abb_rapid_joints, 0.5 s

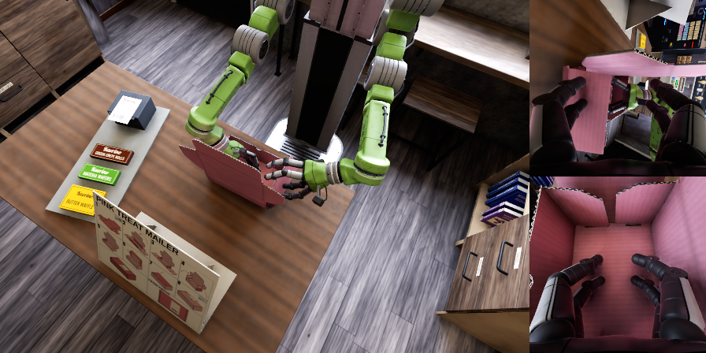R joints 0 -4 66 23 73 -104 30, 538 -39 29, 1 64 -76, 100 -1 0, 39, tips 18 -28 147, 18 28 146, -18 28 146, -18 -28 146. L joints 11 -21 89 26 89 -98 122, 573 77 163, 33 -80 -50, 9 -50 86, 90, tips 18 53 147, 18 -53 147, -18 -56 146, -18 54 147. Torso joints 691. Base. Camera 912 187 880, -42 -19 -89, -47 88 3
T_ROB_R: MoveAbsJ [0.4,-4.0,66.5,22.7,73.0,-104.3,29.8], vmax, fine, tool0;
T_ROB_R: g_MoveTo 39.4;
T_ROB_R: Set_thumb [18.4,-27.9,146.9];
T_ROB_R: Set_index [18.4,27.6,146.5];
T_ROB_R: Set_middle [-18.4,27.7,146.4];
T_ROB_R: Set_ring [-18.4,-28.0,146.5];
T_ROB_L: MoveAbsJ [11.1,-20.9,88.5,25.6,89.1,-98.0,122.4], vmax, fine, tool0;
T_ROB_L: g_MoveTo 89.8;
T_ROB_L: Set_thumb [18.0,52.9,146.7];
T_ROB_L: Set_index [18.4,-52.9,146.9];
T_ROB_L: Set_middle [-18.4,-55.6,146.2];
T_ROB_L: Set_ring [-18.4,53.5,147.0];
Set_torso [690.7];
Set_base [0.0,0.0,0.0];

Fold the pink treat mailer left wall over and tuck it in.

T_ROB_R: MoveAbsJ [0.5,-2.7,64.4,22.0,72.4,-102.8,28.1], vmax, fine, tool0;
T_ROB_R: g_MoveTo 40.0;
T_ROB_R: Set_thumb [18.4,-28.5,146.6];
T_ROB_R: Set_index [18.4,27.8,146.5];
T_ROB_R: Set_middle [-18.4,29.9,147.4];
T_ROB_R: Set_ring [-18.4,-28.4,146.5];
T_ROB_L: MoveAbsJ [9.5,-21.1,88.1,25.4,88.1,-95.6,121.7], vmax, fine, tool0;
T_ROB_L: g_MoveTo 90.3;
T_ROB_L: Set_thumb [18.0,53.1,146.7];
T_ROB_L: Set_index [18.4,-53.2,146.6];
T_ROB_L: Set_middle [-18.4,-54.7,147.1];
T_ROB_L: Set_ring [-18.4,53.9,147.0];
Set_torso [694.1];
Set_base [0.0,-0.1,0.0];
